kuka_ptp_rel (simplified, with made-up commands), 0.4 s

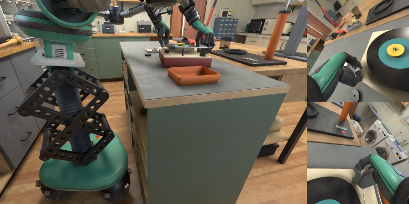R joints 104 42 -97 86 58 -93 100, 620 -271 931, 0 0 -100, 55 -84 -1, 21, tips 15 28 125, 24 61 126, 7 67 126, -10 41 66, -21 39 59. L joints 90 13 -79 93 44 -105 94, 537 -26 936, -1 1 -100, -92 -40 0, 16, tips 16 -30 124, 25 -59 125, 5 -63 125, -10 -43 55, -22 -42 50. Torso joints 213. Base. Camera 18 -861 1057, 42 78 -47, 88 -47 1

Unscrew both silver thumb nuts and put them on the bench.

R: PTP_REL {A1 0.78, A2 10.60, A3 -0.70, A4 8.94, A5 0.84, A6 19.09, A7 -26.50}
R: GRIP(0.9)
R: SET_thumb({thumb_x 2.5, thumb_y 29.6, thumb_z -11.2})
R: SET_index({index_x -2.4, index_y -9.6, index_z -5.3})
R: SET_middle({middle_x -1.2, middle_y -14.6, middle_z -6.2})
R: SET_ring({ring_x 0.0, ring_y 0.0, ring_z -2.4})
R: SET_little({little_x 0.4, little_y 0.3, little_z -3.2})
L: PTP_REL {A1 -0.11, A2 -0.02, A3 -0.09, A4 -0.05, A5 -0.06, A6 0.09, A7 0.04}
L: GRIP(1.0)
SET_torso({t1 0.9})
